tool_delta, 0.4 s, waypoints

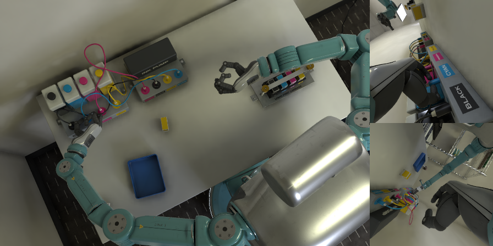R 96 1181 381, -88 29 38, -40 0 -92, 11, tips 17 29 106, 18 65 108, 7 44 74. L -359 1343 281, -40 43 81, -87 10 -48, 8, tips 18 -30 106, 18 -63 108, 6 -44 72. Base. Camera 1407, 0 98 18, 100 0 0

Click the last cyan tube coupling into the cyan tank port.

R500500500500500500501t500500500i500500500m500500500 L502500498500500500503t500502500i500498500m500500502 B500500500
